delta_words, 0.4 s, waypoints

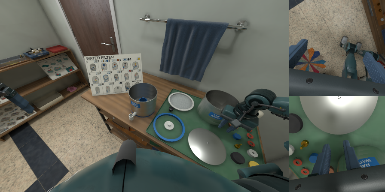R 401 455 235, 0 100 1, -76 0 64, 25. L -439 258 181, 0 100 1, 95 0 31, 110. Base. Head -8 45. Camera 561, 0 70 71, 100 0 0

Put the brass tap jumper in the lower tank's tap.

R right 86 down 35 near 67 cw 2 L right 0 B500500500 E500500
